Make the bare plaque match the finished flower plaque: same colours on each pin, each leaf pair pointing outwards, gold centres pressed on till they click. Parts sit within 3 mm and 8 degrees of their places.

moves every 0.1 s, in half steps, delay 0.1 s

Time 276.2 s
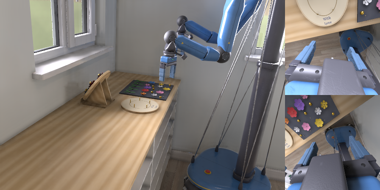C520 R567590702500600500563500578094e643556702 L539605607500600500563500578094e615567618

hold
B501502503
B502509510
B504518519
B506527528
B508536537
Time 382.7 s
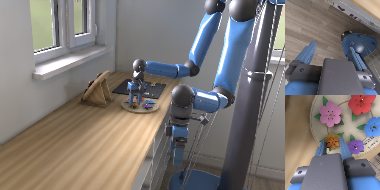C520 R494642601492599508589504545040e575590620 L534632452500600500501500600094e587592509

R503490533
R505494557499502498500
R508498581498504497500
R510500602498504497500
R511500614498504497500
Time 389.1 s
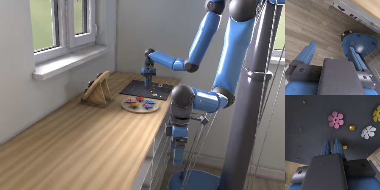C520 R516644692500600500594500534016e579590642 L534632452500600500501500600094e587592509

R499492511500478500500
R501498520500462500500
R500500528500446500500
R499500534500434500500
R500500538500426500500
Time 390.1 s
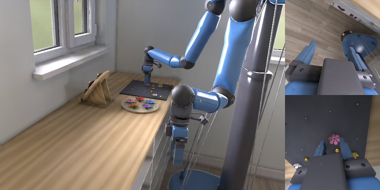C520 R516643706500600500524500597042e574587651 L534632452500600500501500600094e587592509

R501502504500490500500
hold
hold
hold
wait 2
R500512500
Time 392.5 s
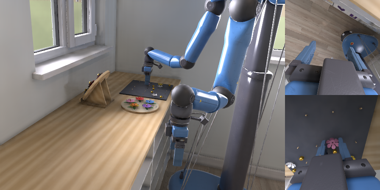C520 R516643704500600500517500598035e575588649 L534631452500600500501500600094e587592509

R498484414499492498500
R496494393499490498500
R494498377500490500500
R496502370498488501500
R495502368498488501500
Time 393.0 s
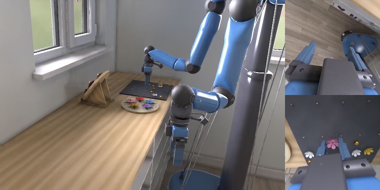C520 R515639677500600501509499600035e584592635 L534632452500600500501500600094e587592509

R495500368497488500500
R495500368497488500500
R495500368498488501500
R495502368498488501500
R495502368497488500500
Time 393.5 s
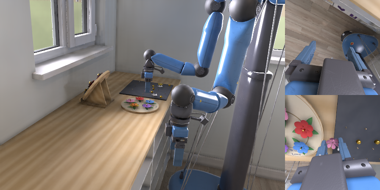C520 R514639641500600501498499600035e592593628 L534632452500600500501500600094e587592509

R495500368497488500500
R494500377497490500500
R494500390499492498500
R497500413499492498500
R496500437498494501500
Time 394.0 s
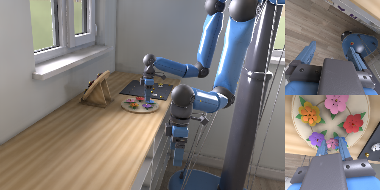C520 R513640608500600501488499599035e589593625 L534632452500600500501500600094e587592509

R497500464
R500500484
hold
R499500498
hold
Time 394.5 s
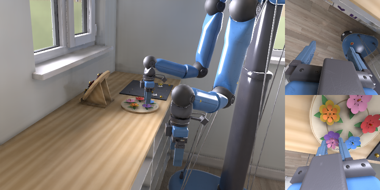C520 R513640601500600500486500599035e588593624 L534632452500600500501500600094e587592509

hold
R500498500500498500500
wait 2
R500500500
hold
R500506500500502500500
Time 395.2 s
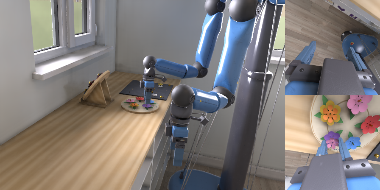C520 R512640601500600500485500599035e588593624 L534632452500600500501500600094e587592509

R500512500
R503512500
R503510500
R500512500
R500512500
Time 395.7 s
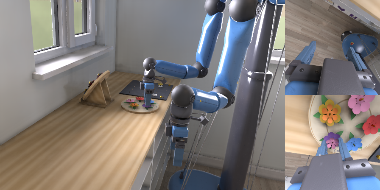C520 R513643601500600500486500599035e589593624 L534632452500600500501500600094e587592509

R500510500
R500508500500500500510
R500504500500500500505
hold
hold
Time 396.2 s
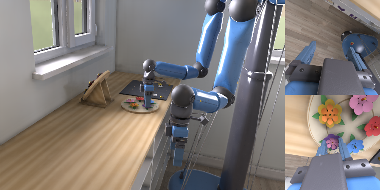C520 R513645601500600500486500599045e589593625 L534632452500600500501500600094e587592509

hold
hold
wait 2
R501490502
R501482504500502500503
R505484516500504500500
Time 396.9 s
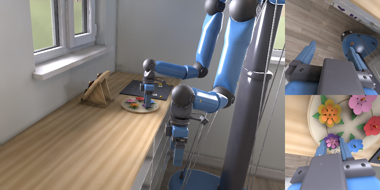C520 R513643602500600500487500599040e589593625 L534632452500600500501500600094e587592509

R509488534500506500500
R516494559500512500500
R521498578500518500500
R527500598500522500500
R533500615500524500500
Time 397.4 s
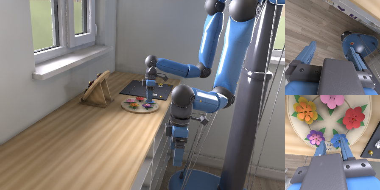C520 R517641619500600500500500600043e596594627 L534632452500600500501500600094e587592509

R535500621502524499500
R532500618502524499500
R528500606503522500500
R524500591503520500500
R517502566502514499500
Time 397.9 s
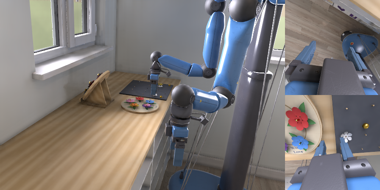C520 R526641649500600499521501598043e602593626 L534632452500600500501500600094e587592509

R511504545502510499500
R506510523
R502512509
R500508500
hold
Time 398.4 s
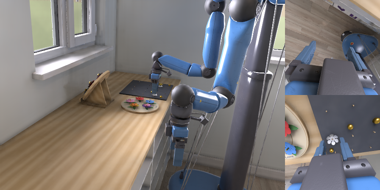C520 R527643655500600500526500597043e601593626 L534632452500600500501500600094e587592509

R500500500
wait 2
R498512501
R498524501500498500500
R500522500
R500512500
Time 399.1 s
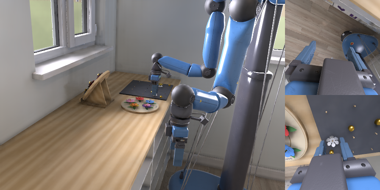C520 R527647655501600500525500597043e601593626 L534632452500600500501500600094e587592509

R500504500
hold
R501500502500500500489
hold
R500500500
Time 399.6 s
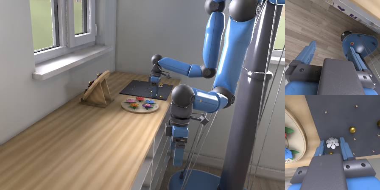C520 R527648655500600500525500597043e601593626 L534632452500600500501500600094e587592509

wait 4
R500500500500500500496
hold
hold
R500490500
R498480497
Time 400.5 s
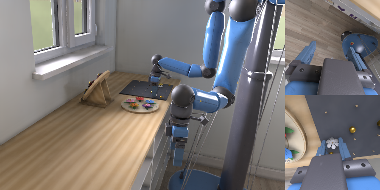C520 R527647655500600500525500597035e601593626 L534632452500600500501500600094e587592509

R488468489
R478462479
R463470463
R446484448
R430494435498502501500
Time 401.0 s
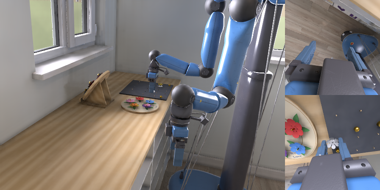C520 R519640647501600501525499597035e595593628 L534631452500600500501500600094e587592509

R423498426
R419500421498502501500
R418498422
R424498427
R432500434498502501500
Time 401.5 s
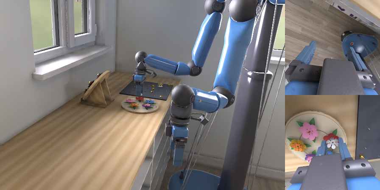C520 R497640627500600500526499597035e576591627 L534632452500600500501500600094e587592509

R446500448
R461498464
R477498480
R491500492
R498500497
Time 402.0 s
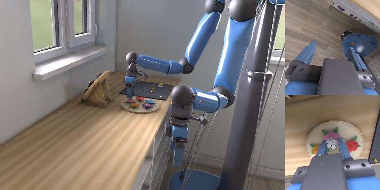C520 R488640618500600500527500596035e567588625 L534632452500600500501500600094e587592509

hold
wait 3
R501504502
R501510502
R500512500
R500512500
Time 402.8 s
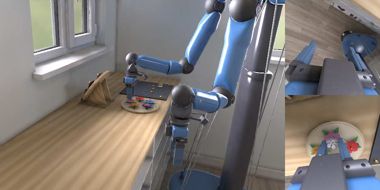C520 R488641618500600500527500596035e567588625 L534632452500600500501500600094e587592509

R500510500
R502510499
R502510499
R500508500500500500510
R500504500500500500505
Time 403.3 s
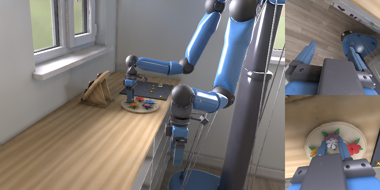C520 R488644617500600500527500596035e568588625 L534632452500600500501500600094e587592509

hold
hold
hold
hold
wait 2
R501490502
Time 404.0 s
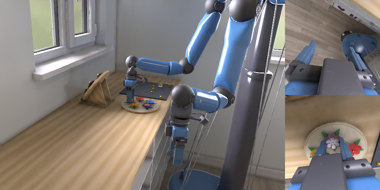C520 R488644617500600500527500596040e568588625 L534632452500600500501500600094e587592509

R501482504500502500503
R510484515500506500500
R519488531500510500500
R533494551500518500500
R543498570500526500500
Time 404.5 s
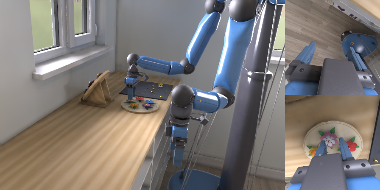C520 R491641622500600500533500594043e572590627 L534632452500600500501500600094e587592509

R555500589500532500500
R564500603502536499500
R566500609502536499500
R567500610502538499500
R567500610502538499500
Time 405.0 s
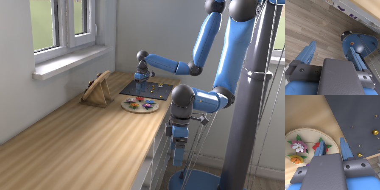C520 R507641649500600500561500579043e585593631 L534632452500600500501500600094e587592509

R567500610500538500500
R567502610500538500500
R567500610502538499500
R567500610503538498500
R564500610502538499500
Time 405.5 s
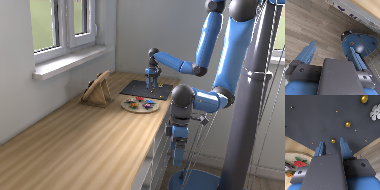C520 R526641679500600499585501552043e590593634 L534632452500600500501500600094e587592509

R557500598502534499500
R548500582502528499500
R535502559502520499500
R524504540502514499500
R513510520502508499500
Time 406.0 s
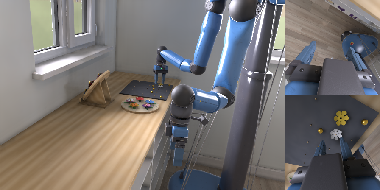C520 R539641701500600499596500528043e588592639 L534631452500600500501500600094e587592509

R503512508
R500508503
hold
hold
hold
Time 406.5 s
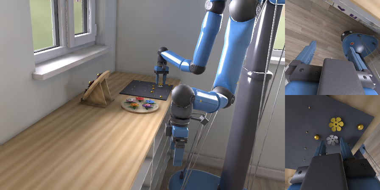C520 R540644702500600500597500526043e588592640 L534632452500600500501500600094e587592509

hold
R500512500
R500522500500498500500
R500520500
R500514500
hold
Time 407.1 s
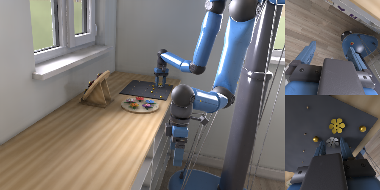C520 R540648702500600500596500527043e588592640 L534632452500600500501500600094e587592509

hold
R500500500501500502489
hold
hold
hold
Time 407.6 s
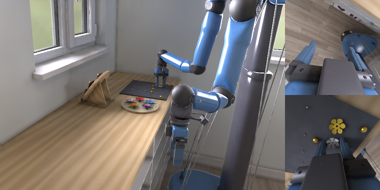C520 R540648702500600500596500527035e589592639 L534632452500600500501500600094e587592509

hold
hold
R502490499500500500496
R499478496
R492468483500502500500
R483462465499504498500
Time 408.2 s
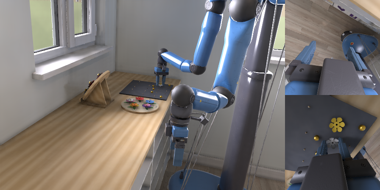C520 R539644701500600500597500526035e589592638 L534631452500600500501500600094e587592509

R468470441499506498500
R458484418500506500500
R449496397500508500500
R439500382498510501500
R436500375498512501500
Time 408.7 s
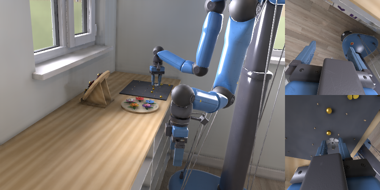C520 R527640677501600501598499519035e591593632 L534632452500600500501500600094e587592509

R436500375498512501500
R436500375498512501500
R436500375498512501500
R439500382498510501500
R445500396497508500500
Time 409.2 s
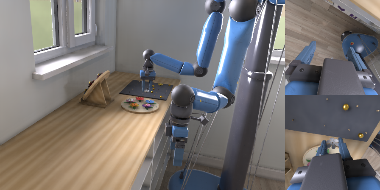C520 R510640643500600501600499508035e587593629 L534632452500600500501500600094e587592509

R456500420497508500500
R468500441498506501500
R483500465
R492500483498502501500
hold
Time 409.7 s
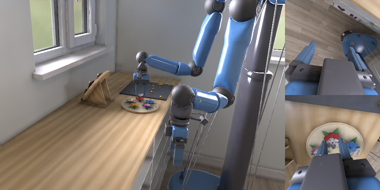C520 R503640629500600500600500504035e582592628 L534632452500600500501500600094e587592509

hold
hold
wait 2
R500504500
R500510500
R500512500
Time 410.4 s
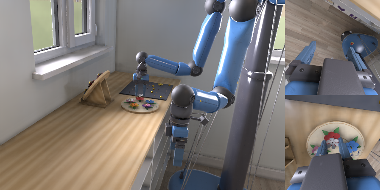C520 R502641629500600500600500504035e582592628 L534632452500600500501500600094e587592509

R500510500
R500510500
R500512500
R500510500
R500506500500500500510
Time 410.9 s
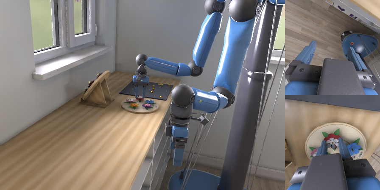C520 R502644629500600500600500504035e582592628 L534632452500600500501500600094e587592509

R500504500500500500505
hold
hold
hold
hold
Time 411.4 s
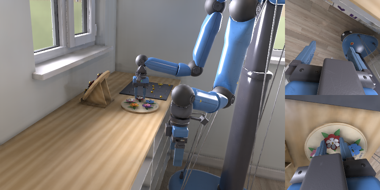C520 R502645629500600500600500504040e582592628 L534632452500600500501500600094e587592509

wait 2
R501490502
R504482505500500500503
R509484518500502500500
R517490535500504500500
R527494560500508500500
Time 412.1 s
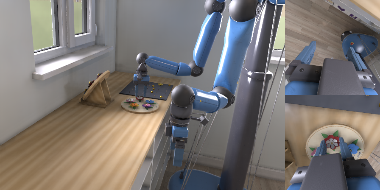C520 R504641633500600500600500502043e583592628 L534632452500600500501500600094e587592509

R539498584500510500500
R549498607500514500500
R556500622500516500500
R558500628502516499500
R559500629502516499500
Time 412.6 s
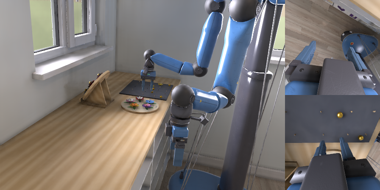C520 R517641662500600499599500489043e590593631 L534632452500600500501500600094e587592509

R558500630502518499500
R559500632502518499500
R559500632502516499500
R558500628503516500500
R553500614503516500500
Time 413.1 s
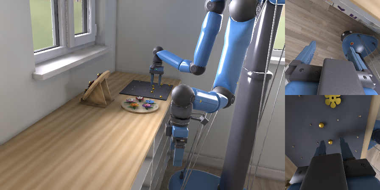C520 R533641697499600499596500473043e587592639 L534632452500600500501500600094e587592509

R543500596502512499500
R530500570503508498500
R520502548503506498500
R510508525
R503512508
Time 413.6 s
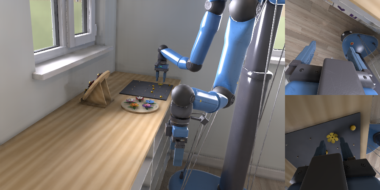C520 R541642715500600500594500466043e584590648 L534632452500600500501500600094e587592509

R500508500
R500502500
hold
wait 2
R500514500500502500500
R500524500
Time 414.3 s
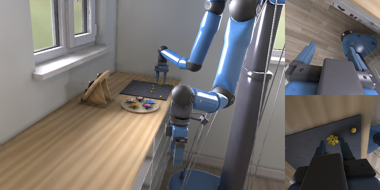C520 R541645715500600500594500466043e585590648 L534632452500600500501500600094e587592509

R500522500
R500514500
hold
hold
R500500500500500500489
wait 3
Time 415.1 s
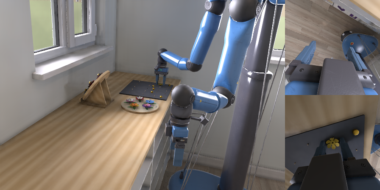C520 R541648715501600500594500465043e585590648 L534632452500600500501500600094e587592509

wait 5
R500500500500500500496
hold
hold
R502490499
R499478496
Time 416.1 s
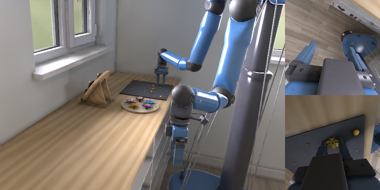C520 R541648715501600500594499465035e585590648 L534632452500600500501500600094e587592509

R495466481
R492462461498498501500
R486472434498496501500
R477484411500494500500
R471494387500494500500
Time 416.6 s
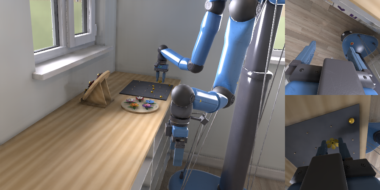C520 R538640704500600500595500467035e588592639 L534631452500600500501500600094e587592509

R466498371498494501500
R466500364497492500500
R466502361497492500500
R466502361498492501500
R466500361498492501500
